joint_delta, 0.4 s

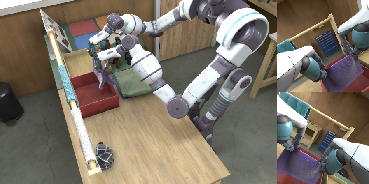R joints 40 43 -8 120 38 -71 22, 716 -303 283, 29 12 -95, 95 12 30, 1, tips 18 43 153, 29 63 155, 6 64 154. L joints 62 5 -50 110 -2 -93 51, 707 -161 281, 28 -11 -95, -96 5 -29, 1, tips 22 -45 154, 27 -67 156, 6 -66 153. Torso joints 495. Base. Camera 868 1005 1221, -22 -67 -71, -94 35 -4

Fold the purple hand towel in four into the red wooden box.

R422540555587534463533499t506529489i500480492m500491495 L472493478579488414512499t502472489i502521491m500504498 B500500500
